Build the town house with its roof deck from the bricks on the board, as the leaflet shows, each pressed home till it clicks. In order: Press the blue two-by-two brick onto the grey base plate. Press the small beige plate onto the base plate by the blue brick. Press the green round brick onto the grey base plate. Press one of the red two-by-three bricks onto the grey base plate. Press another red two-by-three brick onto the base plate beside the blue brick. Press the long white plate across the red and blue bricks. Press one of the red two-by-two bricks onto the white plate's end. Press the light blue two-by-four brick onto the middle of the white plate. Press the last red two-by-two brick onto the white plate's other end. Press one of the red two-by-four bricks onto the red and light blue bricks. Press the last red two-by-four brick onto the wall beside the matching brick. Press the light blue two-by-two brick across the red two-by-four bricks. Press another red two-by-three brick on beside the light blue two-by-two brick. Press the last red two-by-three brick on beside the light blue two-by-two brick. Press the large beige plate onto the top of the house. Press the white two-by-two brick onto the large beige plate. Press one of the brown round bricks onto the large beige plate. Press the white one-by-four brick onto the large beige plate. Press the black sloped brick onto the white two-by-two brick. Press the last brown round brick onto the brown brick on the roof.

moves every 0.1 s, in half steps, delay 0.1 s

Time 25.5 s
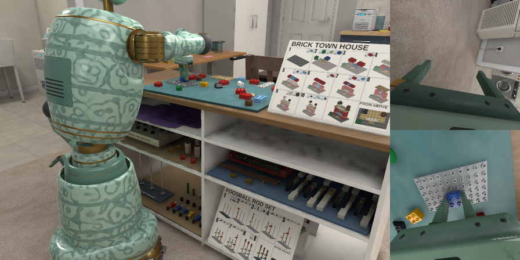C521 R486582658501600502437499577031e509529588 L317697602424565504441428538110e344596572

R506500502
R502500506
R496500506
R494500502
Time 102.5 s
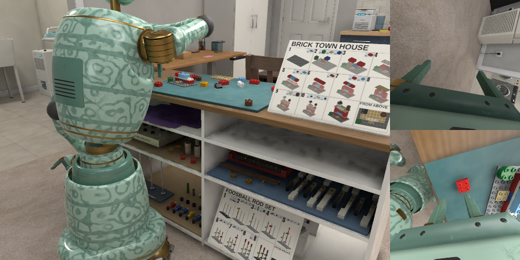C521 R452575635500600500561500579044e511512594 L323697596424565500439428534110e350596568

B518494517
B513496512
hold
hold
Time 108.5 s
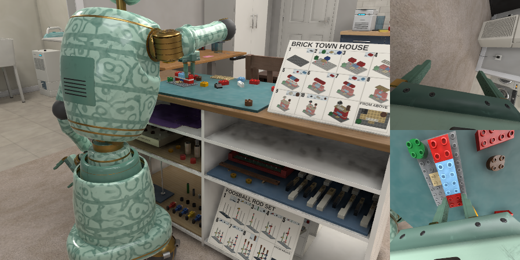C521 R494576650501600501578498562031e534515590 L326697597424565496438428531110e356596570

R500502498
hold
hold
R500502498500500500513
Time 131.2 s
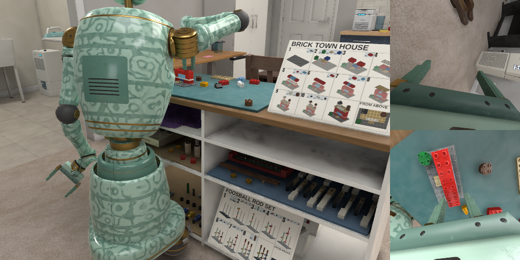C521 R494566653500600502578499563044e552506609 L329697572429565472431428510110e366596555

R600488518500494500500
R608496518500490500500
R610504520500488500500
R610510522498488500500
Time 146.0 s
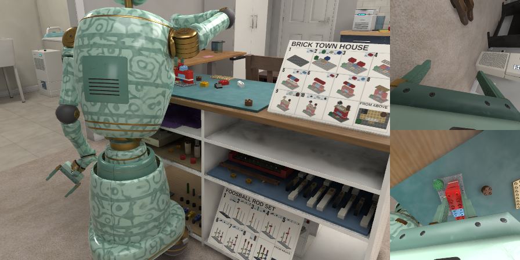C521 R480564667500600501579499562031e537504622 L329697572429565472431428510110e366596555

R502508502
R502502504
R502500500
R502502494
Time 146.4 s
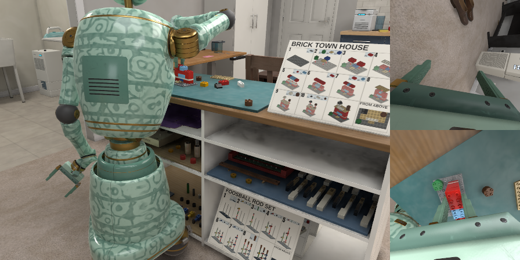C521 R480566667500600501579500562031e538506623 L329697571429565472431428510110e366596555

R498502496
R494504498
R496518500
R498530500
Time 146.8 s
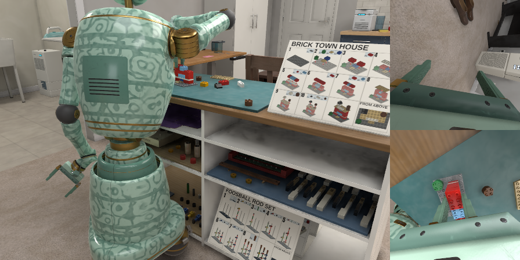C521 R480566667501600502579498562031e537505623 L330697572429565473431428510110e366596555

R500530500
R500526498
R500514498
R500504500
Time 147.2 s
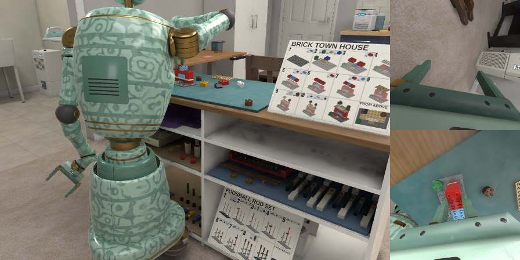C521 R480567667500600501579499562031e538506623 L329697571429565473431428510110e366596555

R498502500
hold
hold
R498502500500500500513
hold
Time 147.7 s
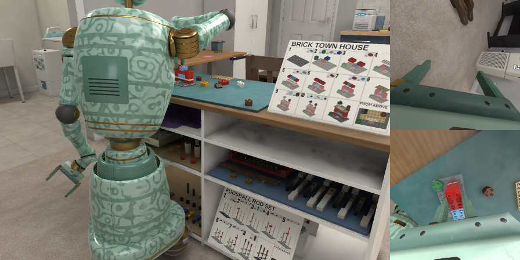C521 R480567667500600501579499562031e538506623 L329697571429565472431428510110e366596555

hold
R500498498
R502490498
R502478498
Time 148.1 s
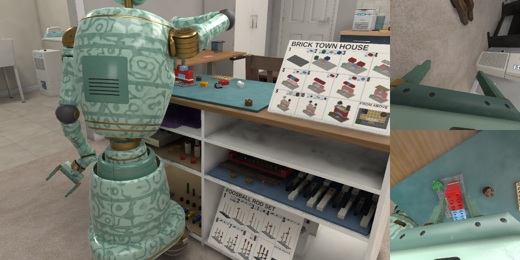C521 R480567667500600501579499562044e537506623 L329697572429565472431428510110e366596555

R510468496500496500500
R524464492500488500500
R538470486500478500500
R548484482498468500500
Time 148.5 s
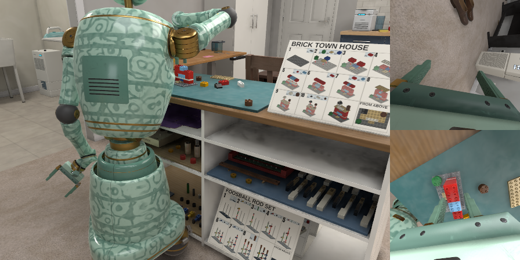C521 R483560666500600502575499566044e539503620 L329697572429565472431428510110e366596555

R556496480498462500500
R558502480498462500500
R558504480500462500500
R556506480500462500500
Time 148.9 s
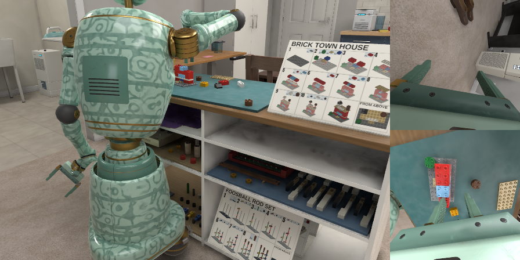C521 R495559662500600501555499584044e548506614 L330697572429565472431428510110e366596555

R556508480498464500500
R556510480498462500500
R554514480500464500500
R554516480500464498500
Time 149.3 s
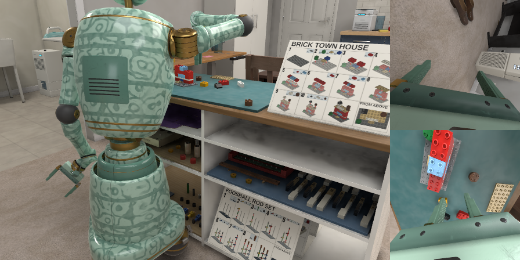C521 R507561658499600501529500596044e556512606 L329697572429565472431428510110e366596555

R554516480500462498500
R554518480498462500500
R554520482498464500500
R554522482500462500500
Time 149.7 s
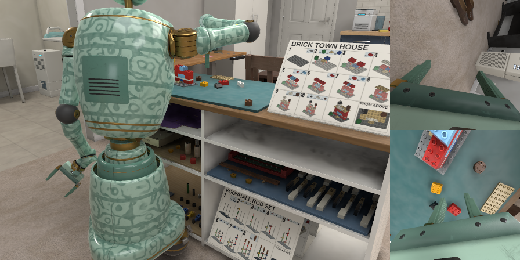C521 R519565654500600500502500600044e562517597 L329697572429565472431428510110e366596555

R550522482500462500500
R550524482500464500500
R550526482500464500500
R550528482500462500500
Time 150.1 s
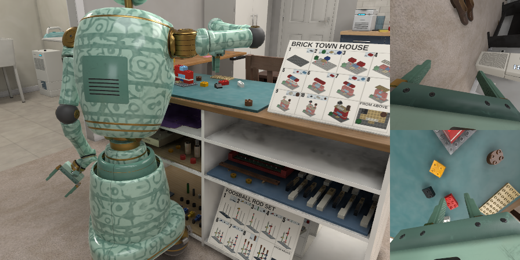C521 R530571651499600500475500597044e566523589 L329697572429565472431428510110e366596555

R544524484500464500500
R536520486500470498500
R522512492500478498500
R510506496
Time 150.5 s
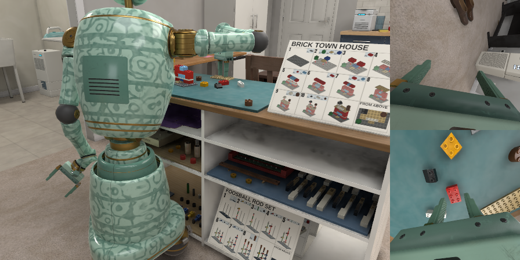C521 R539576648500600500452500588044e568527582 L330697572429565472431428510110e366596555

hold
hold
hold
R498514500
R498528500
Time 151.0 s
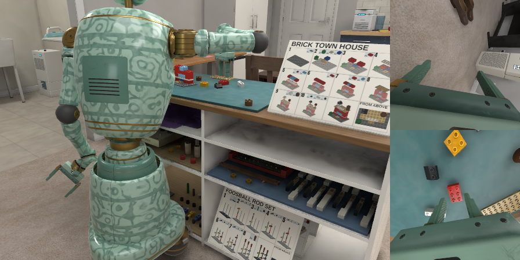C521 R540576648500600500450500587044e568527581 L329697572429565472431428510110e366596555

R500536500
R500534500
R500522500
R500510500
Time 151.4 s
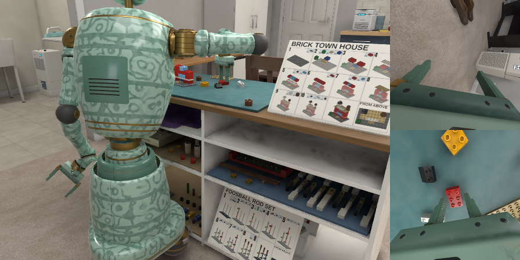C521 R540583648500600500450500587044e568530581 L330697572429565472431428510110e366596555

hold
hold
R500498498500500500460
R500498498500500500460
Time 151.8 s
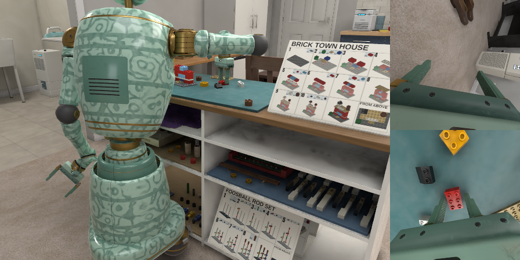C521 R540584648500600500450500587044e568531581 L329697572429565472431428510110e366596555

R500498500500500500465
hold
R498498500
R496486498500502500500
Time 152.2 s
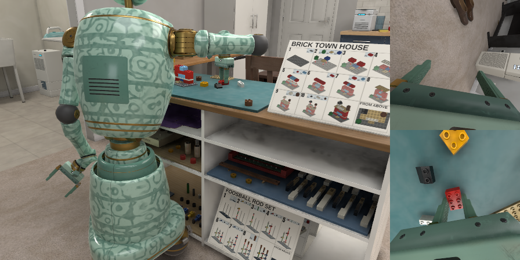C521 R540584648500600500450500587031e568531581 L329697572429565472431428510110e366596555

R492472500500504500500
R482462500500516500500
R472460502500530500500
R464462502500538500500
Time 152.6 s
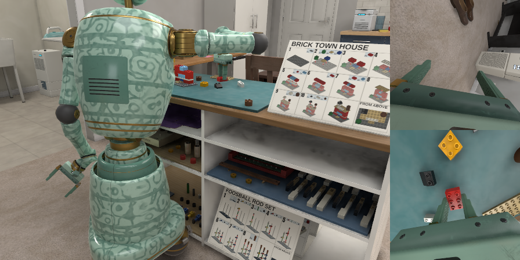C521 R537578648500600500457500590031e568529582 L330697572429565472431428510110e366596555

R458466504500540500500
R458470504500540500500
R458472502500540500500
R456472502500540500500
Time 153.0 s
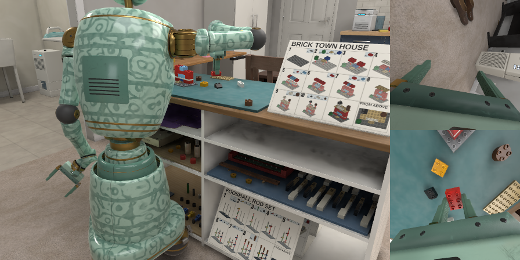C521 R528572649500600500485500599031e567525587 L329697572429565472431428510110e366596555

R454472502500538500500
R454472504500540500500
R454474502500540500500
R454476502500540500500
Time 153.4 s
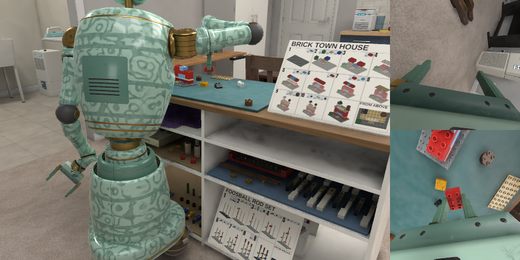C521 R520566649501600500511499599031e564520592 L329697572429565472431428510110e366596555

R452478504500540500500
R450480504500540502500
R452482502500538500500e480464526
R452482502500538500500
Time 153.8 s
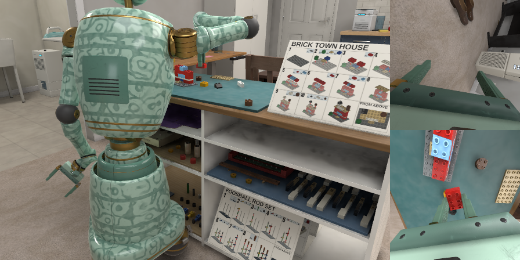C521 R509562650500600500542500591031e561514598 L329697572429565472431428510110e366596555

R450484504500540500500
R448488504500540500500
R450492504500540500500
R458498502500534502500
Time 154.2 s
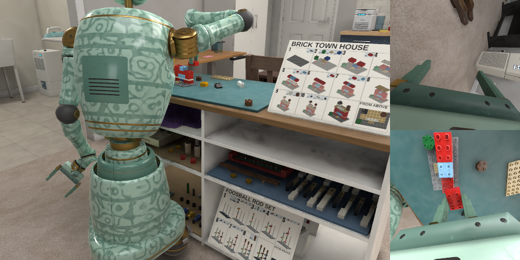C521 R498559650501600500567500575031e555506604 L329697572429565472431428510110e366596555

R468506502500530502500
R482506500502518500500
hold
R498498498500500500500
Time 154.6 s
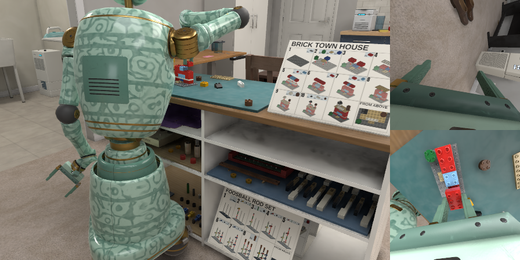C521 R492560651500600500579500562031e551503608 L329697572429565472431428510110e366596555

hold
R500500500
hold
hold
R502510500502500500500
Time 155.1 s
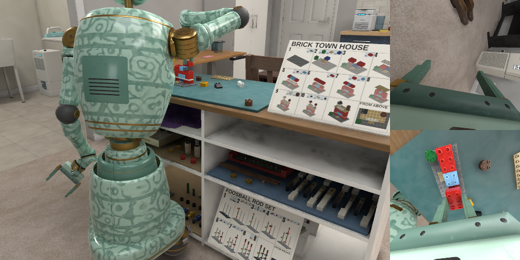C521 R492560650500600500579500562031e551503608 L329697572429565472431428510110e366596555

R502520502
R500524502502500500500
R498520502
R498516500
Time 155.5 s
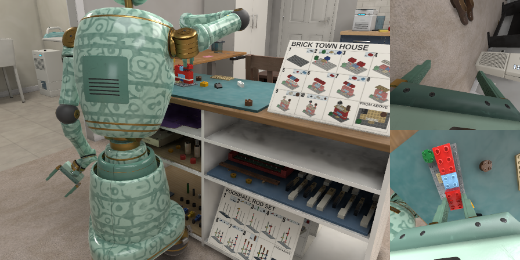C521 R492564651500600501579499562031e552505609 L330697572429565472431428510110e366596555

R500512498
R500506496
R498502496
R496500500
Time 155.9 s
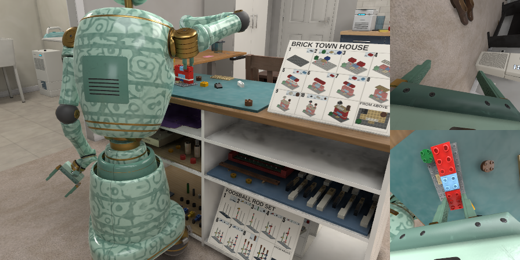C521 R492566651500600502579499562031e552507609 L329697572429565472431428510110e366596555

R498502504
R502502504
R506504500
R504516500
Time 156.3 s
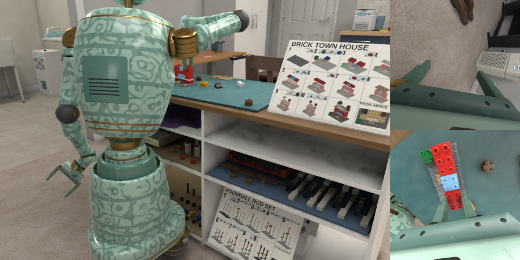C521 R492566651500600501579499562031e552507609 L329697571429565472431428510110e366596555

R502528498
R500526500
hold
R502512500
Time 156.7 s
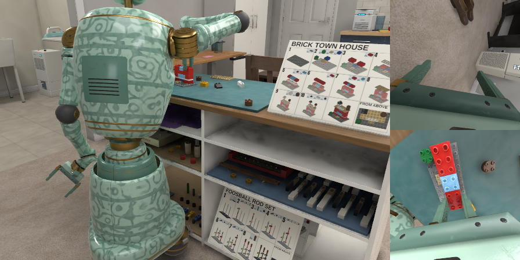C521 R492567651500600502579499562031e552508609 L329697571429565473431428510110e366596555

R502504498
R502502498
hold
hold
R502500500500498498513
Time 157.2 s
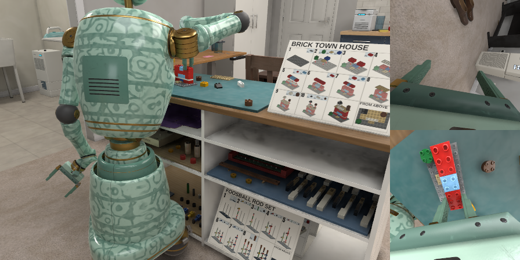C521 R492567651500600502579499562031e552508609 L329697571429565472431428510110e366596555

hold
hold
R500500498
R500494500
R500482500
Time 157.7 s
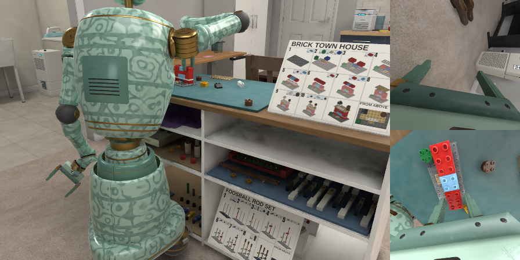C521 R492567651500600502578499562044e552508609 L329697572429565472431428510110e366596555

R506468504
R518460510
R540466522500498500500
R560478534500496500500
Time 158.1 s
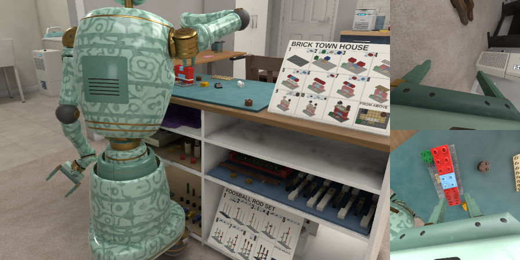C521 R494561652501600502578499562044e552505608 L329697572429565472431428510110e366596555

R576492544498492500500
R586500548498490500500
R590506550500486500518
R590512548500484500500
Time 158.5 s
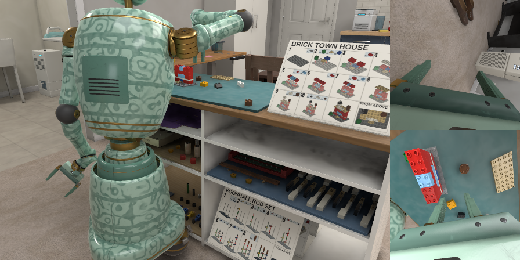C521 R509559661500600500575500566044e555507605 L329697572429565472431428510110e366596555

R588520548500484498500
R588526550500484498500
R586530548502486498500
R584534548502488498500
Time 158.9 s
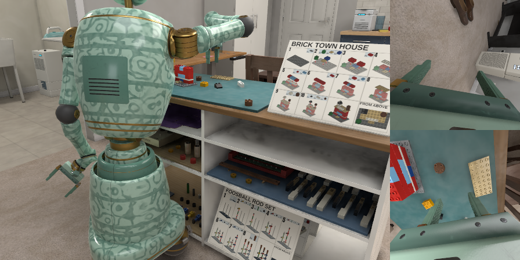C521 R528562672500600500567501574062e556513606 L329697572429565472431428510110e366596555

R578540544500490498500
R566546538500492500500
R544542526
R524534514
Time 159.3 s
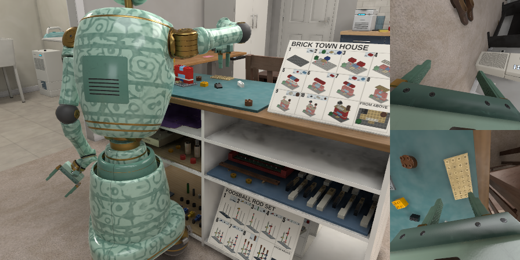C521 R542569680499600499561501579062e554520610 L329697572429565472431428510110e366596555

R510522506
R502510502502500498500
hold
hold
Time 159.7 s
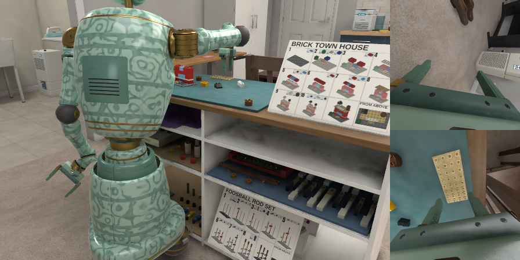C521 R547576683499600499561501579062e553523611 L330697572429565472431428510110e366596555

hold
R500500500
R500514500
R500540500
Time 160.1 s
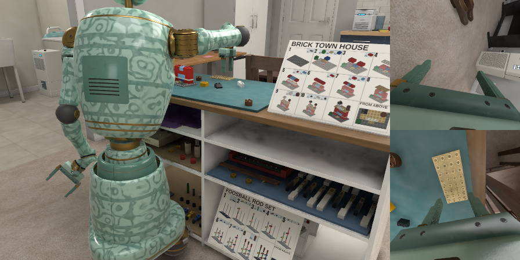C521 R547576683500600500561500579062e553523611 L329697572429565472431428510110e366596555

R500548500
R500534500
R500516500
R500508498
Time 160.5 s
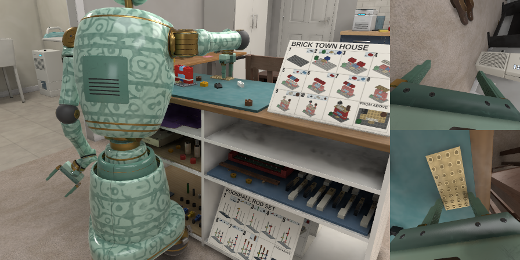C521 R547584684500600500561500579062e553527611 L330697572429565472431428510110e366596555

hold
hold
hold
R500500500500500500460
R500500500500500500460
